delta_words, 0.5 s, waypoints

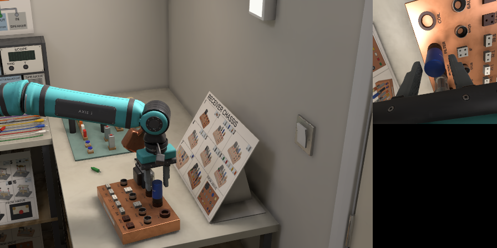R -87 833 1350, 0 100 0, -91 0 -41, 46. Base. Camera 948, 0 42 91, 100 0 0

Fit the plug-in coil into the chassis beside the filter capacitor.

R left 19 up 48 away 88 cw 1
